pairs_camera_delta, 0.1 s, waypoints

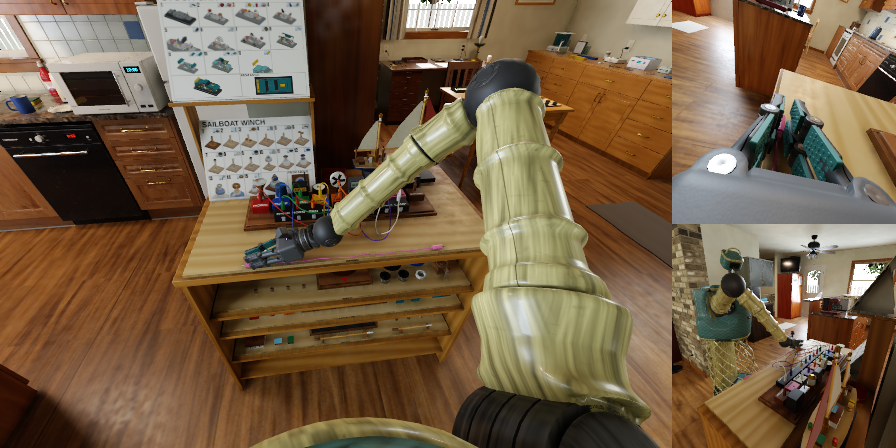R -236 99 789, -93 34 13, -12 -63 77, 11. Base. Head -29 39. Camera 620, 0 -77 -64

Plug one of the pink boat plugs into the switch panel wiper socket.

position x=+5 y=-8 z=-13 rotation rx=-0.2 ry=+0.1 rz=-0.3 grip=-11 | base forward=+0 left=+0 turn_left=+0.0 | head pan=-0.3 tilt=-0.5
